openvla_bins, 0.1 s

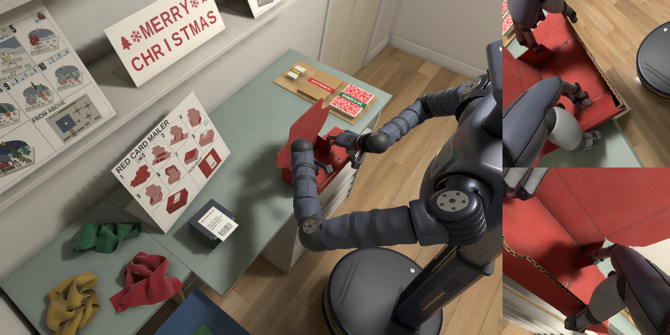R 349 -60 1472, 6 36 93, -79 -55 27, 96, tips 16 -9 123, 24 105 124, 6 106 125, -10 40 66, -21 39 60. L 200 56 1380, -19 76 62, -62 40 -67, 42, tips 15 -18 124, 24 -75 126, 6 -75 126, -10 -40 66, -22 -39 60. Base. Camera 2033, 0 -61 -79

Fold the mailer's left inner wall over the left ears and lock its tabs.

128 128 128 128 128 128 225 128 128 128 128 128 128 128 128 128 128 128 128 128 128 128 128 128 128 128 128 128 109 128 128 128 128 128 128 128 128 128 128 128 128 128 128 128 128 128 128
